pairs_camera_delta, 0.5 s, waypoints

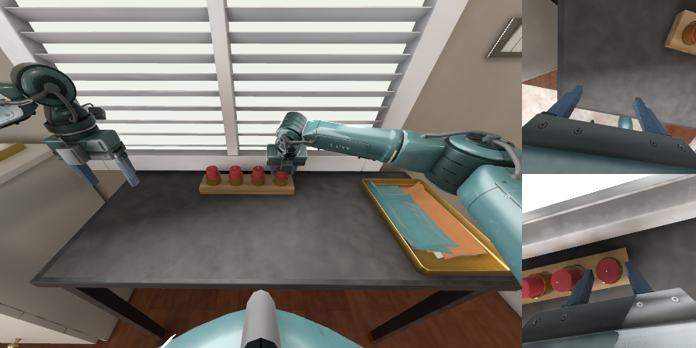R 73 -13 590, 1 43 90, 100 1 -1, 56. L -357 15 419, 1 78 62, 100 0 -1, 90. Base. Head 0 38. Camera 435, 0 -79 -62

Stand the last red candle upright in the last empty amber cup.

R: position x=+2 y=-33 z=-33 rotation rx=-0.1 ry=+0.0 rz=+0.0 grip=+10 | L: position x=+0 y=+0 z=+0 grip=+4 | base forward=+0 left=+0 turn_left=+0.0 | head pan=-0.2 tilt=+0.1
